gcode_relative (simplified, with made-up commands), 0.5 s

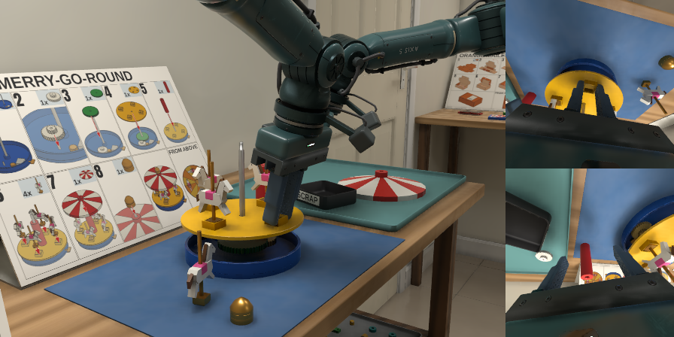R 526 -145 89, 35 17 -92, -44 90 0, 84. L 439 33 78, 25 0 -97, 2 100 0, 22. Base. Camera 56 610 293, 58 -79 -22, -81 -59 -1

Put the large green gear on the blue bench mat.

T1 G91 G1 X-31.2 Y-1.4 Z-14.2 A5.7 B-10.7 C12.7 S83.8
T2 G91 G1 X1.0 Y-0.4 Z86.7 A0.0 B0.0 C0.0 S0.2
